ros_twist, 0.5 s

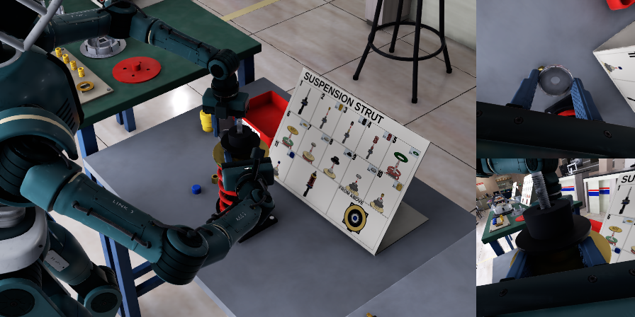R 502 0 969, 14 99 -1, 99 -14 0, 54. L 519 191 874, -1 1 -100, 84 -54 -2, 47. Base. Camera 147 -1304 2022, 20 75 -63, 96 -29 -4

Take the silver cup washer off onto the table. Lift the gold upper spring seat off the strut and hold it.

right_twist: {linear: {x: 0.000, y: 0.000, z: 0.000}, angular: {x: 0.00, y: 0.00, z: 0.00}}
right_gripper: {position: 0.042}
left_twist: {linear: {x: 0.006, y: 0.066, z: -0.196}, angular: {x: -0.01, y: 0.02, z: -0.54}}
left_gripper: {position: 0.037}
cmd_vel: {linear: {x: 0.000, y: 0.000}, angular: {z: 0.000}}
